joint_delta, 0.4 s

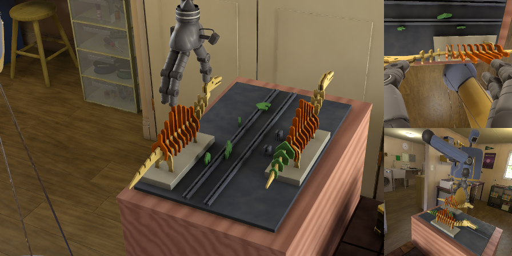R joints 107 37 -121 121 -71 4 -52, 615 -211 190, -7 -8 -99, -75 -66 10, 152, tips 0 -87 176, 15 92 175, -15 83 178. Torso joints 838. Base. Camera 284 -1552 927, 20 82 -53, 96 -27 -5

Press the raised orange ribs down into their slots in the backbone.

R493504498499508493497486t500503501i500480507m500500500 T499 B500500500
